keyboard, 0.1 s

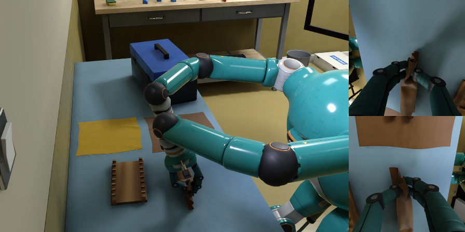R 12 725 1001, 31 95 6, 93 -31 18, 0, tips 0 -11 145, 12 1 147, -12 1 146. L 47 723 812, 30 95 6, -93 31 -18, 0, tips 0 10 146, 12 -4 147, -12 -4 147. Base. Camera 788, 0 51 86, 100 0 0

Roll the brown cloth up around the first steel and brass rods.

R> a5 f2 s1 L> a4 f2 s1
